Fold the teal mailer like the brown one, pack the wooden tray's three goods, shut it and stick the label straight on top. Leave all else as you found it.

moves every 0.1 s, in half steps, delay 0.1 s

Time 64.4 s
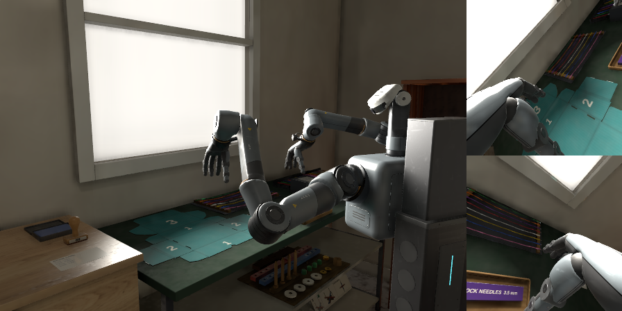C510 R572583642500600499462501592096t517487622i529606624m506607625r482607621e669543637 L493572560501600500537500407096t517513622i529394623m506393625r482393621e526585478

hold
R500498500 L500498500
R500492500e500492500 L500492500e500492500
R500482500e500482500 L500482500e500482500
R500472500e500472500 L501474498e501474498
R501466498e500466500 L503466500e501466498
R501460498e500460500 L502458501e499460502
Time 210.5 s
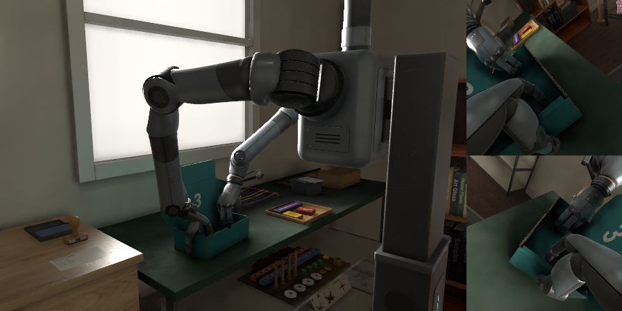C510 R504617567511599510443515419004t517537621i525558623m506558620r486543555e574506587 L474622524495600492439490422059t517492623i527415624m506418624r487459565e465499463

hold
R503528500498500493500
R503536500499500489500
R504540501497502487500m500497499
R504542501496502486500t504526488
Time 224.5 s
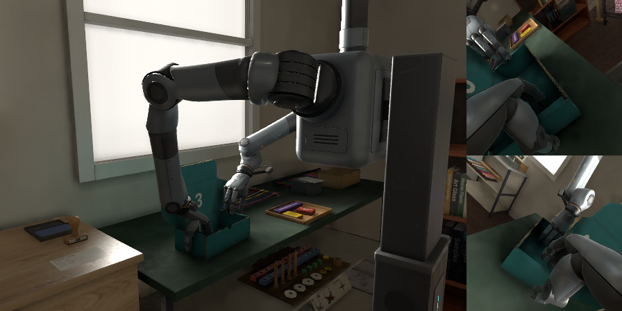C510 R506606572492599488443486419058t517514624i528591625m506586625r487540567e591509592 L473620524493599489439488422058t516491623i527415625m506417625r487459566e465496463

Ri500501501m500504500 Li500501500
R504500501501502498500 L503500503
hold
R499502502500500500500
R498502499 L500502497
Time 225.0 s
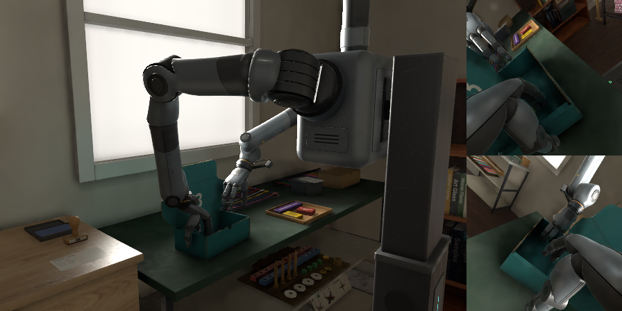C510 R507603572494600492442490419085t516496624i528598625m506598624r487540567e591504592 L474617524492599489439487422058t516491623i527416625m506417625r487459567e465493464

hold
R501500498 L501500498
hold
hold
R500500500 L499498502
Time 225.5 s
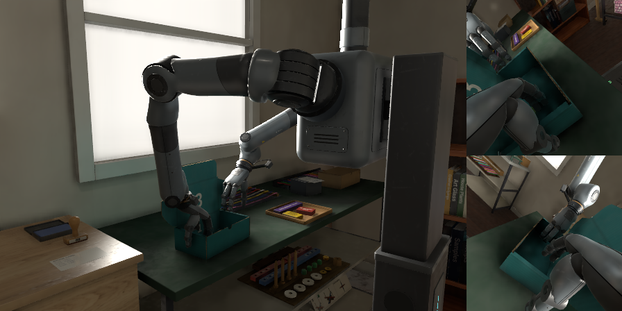C510 R507603572494599492442490419085t516496624i528597625m506598624r487540567e591504592 L474617524492599489439487422058t516491623i527416625m506417625r487459567e465493464

R501498498498500499500 L497494503500500503500
hold
hold
hold
hold
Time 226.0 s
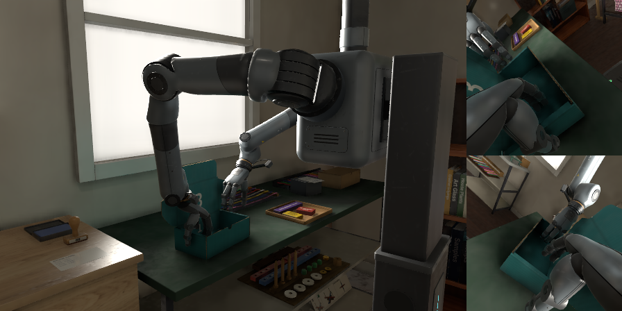C510 R507602572494599491442490419085t516496624i528597625m506598624r487540567e591504592 L474616524491599489439486422058t516491623i527416625m506417625r487459567e465492464

L500500500
R503500497
R505498497 L501498498
hold
hold
hold
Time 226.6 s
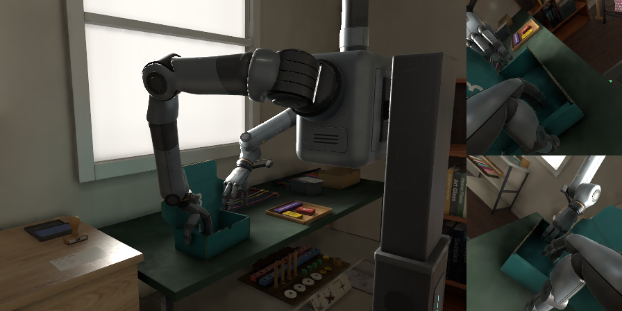C510 R507602571494599492442490419085t516496624i528597625m506598624r487540567e592504592 L474616524491599489439486422058t516491623i527416625m506417625r487459567e465492464

R500498500 L500498500
R500486500e500488500 L500488500e500488500
R500470500e500470500 L500472500e500472500
R501458498e500460500 L500458500e500460500
R501460498e500460500 L501458498e500460500
R501470498e498468499 L501470498e500470500
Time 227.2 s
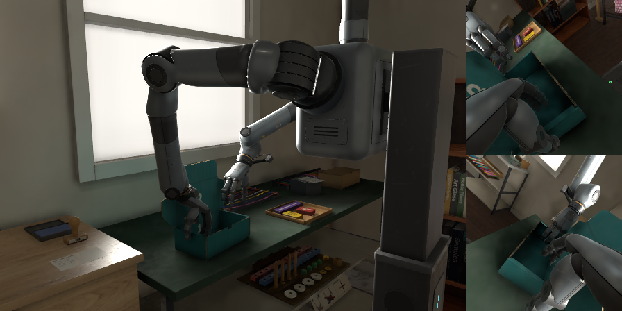C510 R507595571494599492442490419085t516496624i528597625m506598624r487540567e592496592 L473609524491599489439486422058t516491623i527416625m506417625r487459567e465484464

R498486499e496484499 L500486500
hold
hold
hold
hold
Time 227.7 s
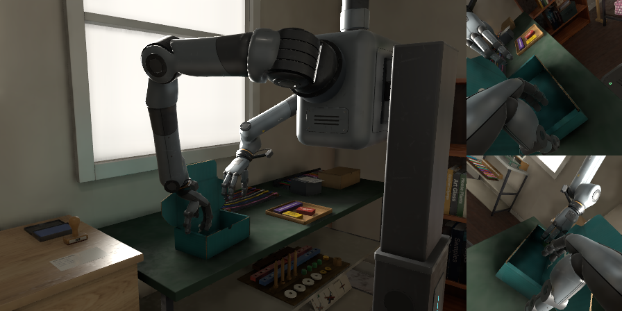C510 R507592571494599491442490419085t516496624i528597625m506598624r487540567e592494592 L473606524491599489439486422058t516491623i527416625m506417625r487459567e465482464

hold
Re516518500
Re530536498
R501500498e532548495
Re532552492
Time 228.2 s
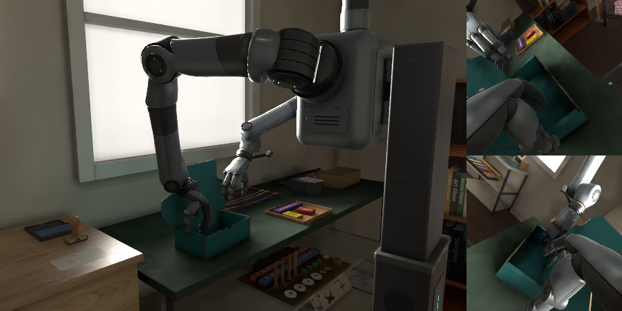C510 R507592571494599492442490419085t516496624i528597625m506598624r487540567e594498592 L474606524491599489439486422058t516491623i527416625m506417625r487459567e465482464

Re530556488
Re527556486
R498500499499500502500e522558482
Re522564476
Re520564472
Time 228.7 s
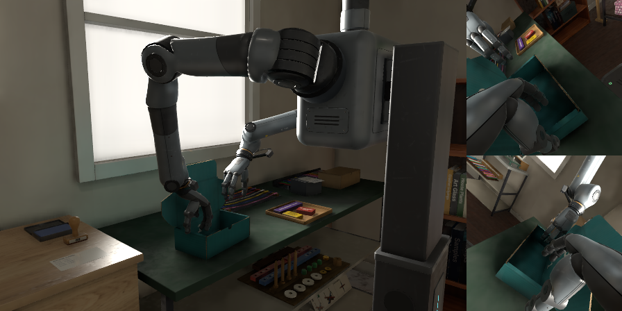C510 R507592571494599491442489419085t516496624i528597625m506598624r487540567e602513589 L474606524491599489439486422058t516491623i527416625m506417625r487459567e465482464

R501502498e512564469
Re509566464
Re506562461
hold
hold
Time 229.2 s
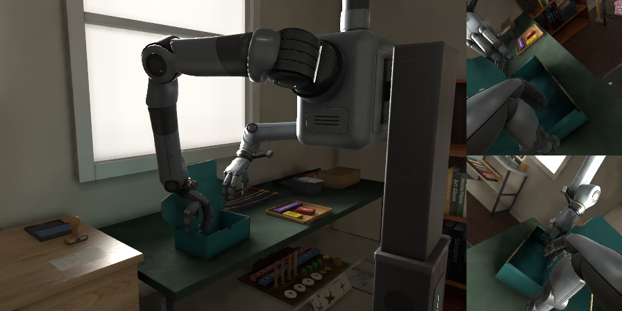C510 R507592571494599491442489419085t516496624i528597625m506598624r487540567e606530580 L474606524491599489439486422058t516491623i527416625m506417625r487459567e465482464

hold
hold
R512500504500510500500 L505466497t500504500i500496500m500496499
R527500511500520497500 L508432493t500509500i501491500m500490499
R540500520500532497500e560500492 L509424492t500514500i501486500m500485500
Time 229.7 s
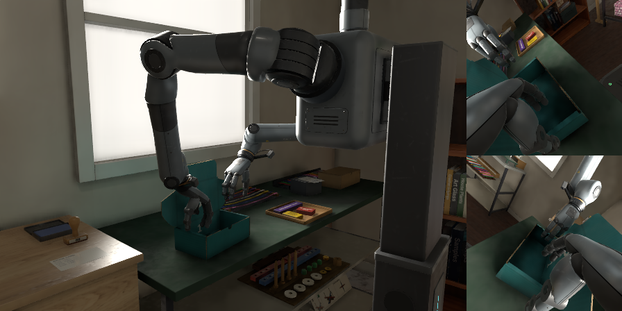C510 R509593572494599492438490422085t516496624i528597625m506598624r487540567e607531579 L474601524491599489439486422061t516492623i527414625m506415624r487459567e465480463

R549502525501540498500 L510434488503496500500t500517499i502484499m500483500
R556504530501546498500 L504448483513490500500t501514498i501487498m500486500
R560504534500552497500 L498460477523482500500i501492499
R559506529500552497500 L493470474528476500500i500497500m500496500
R554504526500546497500 L491476472530474501500t500502500i500499500
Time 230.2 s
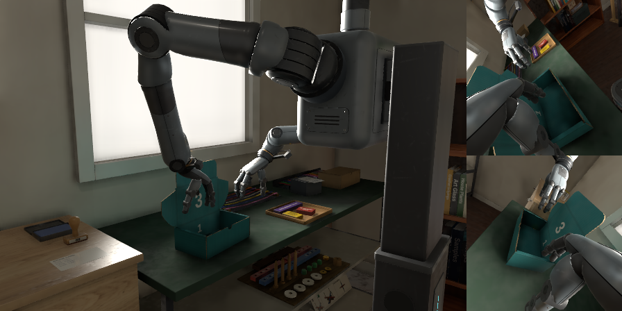C510 R523593581494600495411492455085t516496624i528597625m506598624r487540567e628529576 L476586521491600500447496415096t517512622i529394623m506394624r487459567e462470447

R549502525500542497500 L492480475529476503500
R544504525500538497500 L491484480527476501500
R536504522501530498500 L493488484524480502500
R532504518501526498500 L494492485522480502500
R530502517500526497500 L494492485523480500500
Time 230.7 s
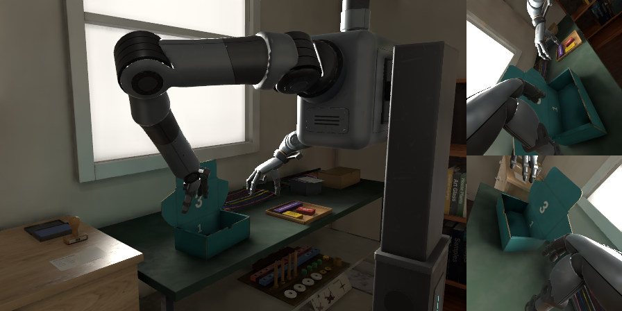C510 R535594587494600497401494488085t516496624i528597625m506598624r487540567e643525571 L474581516487597522466517408096t517513622i529396624m506393625r487459567e464490411

R530504517500526497500 L494492485523482500500
R531502515501526498500 L497492485524482502500
R531502515501526498500 L499492486524480502500
R530504517500526497500 L497494485526478500500
R530504517500526497500 L496496486527478501500
